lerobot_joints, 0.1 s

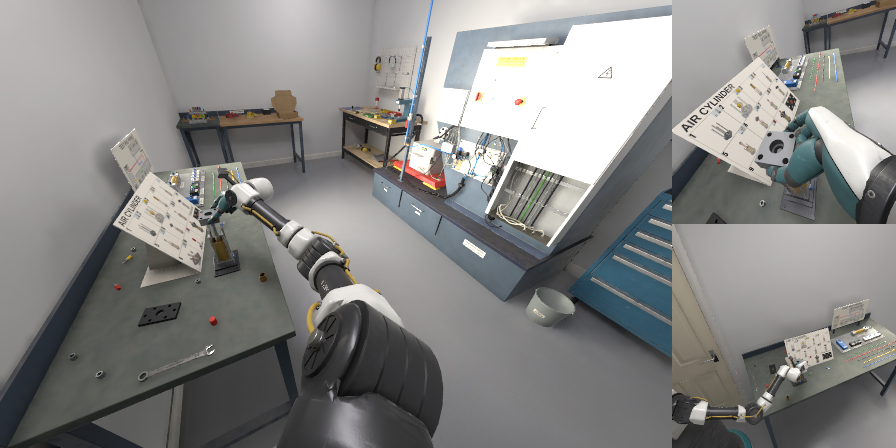R joints 34 53 70 58 -51 50, 599 -599 1087, 61 49 -63, 62 -79 -1, 34, tips 15 13 124, 15 80 125, 6 45 62, -10 43 56, -22 42 51. Torso joints 391. Base. Head -74 35. Camera 23 -92 1510, 21 -79 -58, -96 -27 1
{"j1.pos": 33.8, "j2.pos": 53.1, "j3.pos": 69.7, "j4.pos": 58.1, "j5.pos": -51.0, "j6.pos": 50.5, "grip.pos": 36, "thumb_x.pos": 14.7, "thumb_y.pos": 12.9, "thumb_z.pos": 124.4, "index_x.pos": 15.1, "index_y.pos": 79.9, "index_z.pos": 125.5, "middle_x.pos": 6.3, "middle_y.pos": 44.9, "middle_z.pos": 62.5, "ring_x.pos": -10.1, "ring_y.pos": 43.4, "ring_z.pos": 55.8, "little_x.pos": -21.8, "little_y.pos": 41.8, "little_z.pos": 51.3, "t1.pos": 390.8, "forward.pos": 0.0, "left.pos": 0.0, "turn_left.pos": 0.0, "pan.pos": -74.5, "tilt.pos": 34.8}

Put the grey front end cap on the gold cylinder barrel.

{"j1.pos": 32.3, "j2.pos": 52.7, "j3.pos": 69.0, "j4.pos": 58.8, "j5.pos": -48.9, "j6.pos": 49.6, "grip.pos": 20, "thumb_x.pos": 17.0, "thumb_y.pos": 36.0, "thumb_z.pos": 121.2, "index_x.pos": 17.3, "index_y.pos": 56.8, "index_z.pos": 121.5, "middle_x.pos": 6.3, "middle_y.pos": 44.9, "middle_z.pos": 62.4, "ring_x.pos": -10.2, "ring_y.pos": 43.7, "ring_z.pos": 55.5, "little_x.pos": -21.4, "little_y.pos": 41.8, "little_z.pos": 51.3, "t1.pos": 390.9, "forward.pos": 0.0, "left.pos": 0.0, "turn_left.pos": 0.0, "pan.pos": -74.4, "tilt.pos": 34.9}
